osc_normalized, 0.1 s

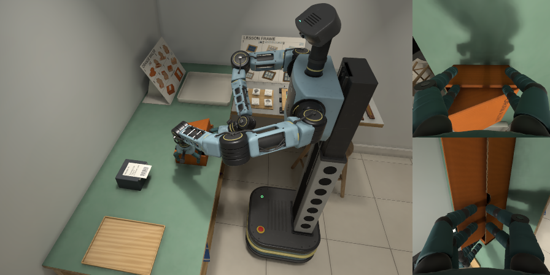R 454 33 90, 77 1 -64, -64 -1 -77, 13, tips 19 -14 131, 19 15 131, -19 16 131, -19 -14 131. L 538 140 79, 0 -26 -96, 100 1 0, 80, tips 19 48 131, 19 -48 131, -19 -48 131, -19 48 131. Base. Camera 271 984 1027, 15 -71 -68, -98 -18 -3

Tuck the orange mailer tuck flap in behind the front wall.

[-0.012, -0.001, -0.023, 0.001, 0.029, 0.001, 0.70, 0.000, 0.000, 0.000, 0.000, 0.000, 0.000, 0.000, 0.000, 0.000, 0.000, 0.000, 0.000, 0.000, 0.000, 0.000, 0.000, 0.000, 0.000, -0.43, 0.000, 0.000, 0.000, 0.000, 0.000, 0.000, 0.000, 0.000, 0.000, 0.000, 0.000, 0.000, 0.000, 0.000, 0.000]
